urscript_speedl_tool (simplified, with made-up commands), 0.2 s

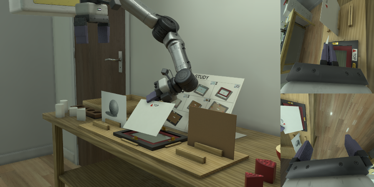R -142 -9 963, 3 100 1, -49 2 -87, 94. L 40 233 1277, -83 49 27, 56 70 44, 1. Base. Camera 1140, 0 16 99, 100 0 0

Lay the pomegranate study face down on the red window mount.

right: speedl(in_tool([0.000, 0.000, 0.000, 0.00, 0.00, 0.00]), a=5)
right: rq_move(0)
left: speedl(in_tool([-0.015, 0.022, 0.019, 0.02, -0.03, -0.01]), a=5)
left: rq_move(255)
set_base([0.000, 0.000, 0.00])
